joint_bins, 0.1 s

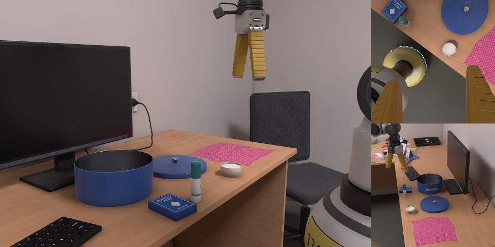R joints 64 -8 108 0 90 -67, 191 -340 287, 0 0 -100, 5 -100 0, 111. Torso joints 25. Camera 486 492 332, -15 -97 -18, -99 16 0

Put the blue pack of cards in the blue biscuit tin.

120 132 138 128 128 129 255 128
